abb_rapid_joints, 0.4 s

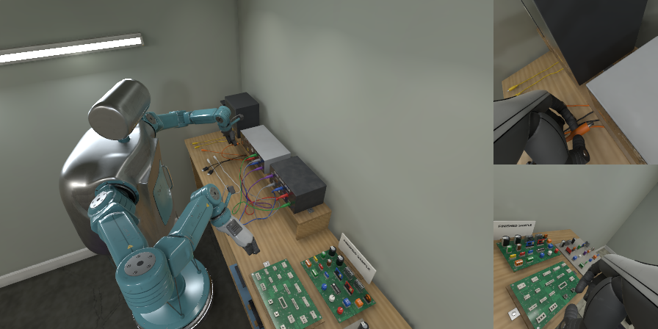R joints 122 63 -116 137 59 -94 133, 436 -300 1023, 17 12 -98, 58 -82 0, 11, tips 17 28 106, 18 66 108, 7 43 74. L joints 42 61 -30 113 54 -109 142, 459 389 941, 31 -34 -89, 23 -88 42, 0, tips 18 -35 106, 20 -56 107, 6 -45 62. Torso joints 305. Base. Camera 397 -780 1743, 8 78 -62, 99 -14 -4
T_ROB_R: MoveAbsJ [121.7,62.9,-115.8,137.4,58.8,-94.4,132.5], vmax, fine, tool0;
T_ROB_R: g_MoveTo 11.1;
T_ROB_R: Set_thumb [17.2,28.4,106.5];
T_ROB_R: Set_index [17.5,65.6,107.5];
T_ROB_R: Set_middle [6.7,43.5,73.5];
T_ROB_L: MoveAbsJ [41.5,60.8,-29.7,113.3,54.2,-109.4,142.4], vmax, fine, tool0;
T_ROB_L: g_MoveTo 0.5;
T_ROB_L: Set_thumb [17.9,-35.3,106.3];
T_ROB_L: Set_index [19.9,-56.4,107.1];
T_ROB_L: Set_middle [6.3,-45.2,61.8];
Set_torso [305.1];
Set_base [0.0,0.0,0.0];

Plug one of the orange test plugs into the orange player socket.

T_ROB_R: g_MoveTo 11.6;
T_ROB_R: Set_thumb [16.7,28.2,105.9];
T_ROB_R: Set_index [17.7,66.2,107.7];
T_ROB_R: Set_middle [6.7,43.3,73.2];
T_ROB_L: MoveAbsJ [41.1,60.5,-29.7,112.9,51.9,-107.4,143.3], vmax, fine, tool0;
T_ROB_L: Set_thumb [20.0,-44.4,102.5];
T_ROB_L: Set_index [20.7,-48.3,102.0];
T_ROB_L: Set_middle [6.3,-45.2,61.7];
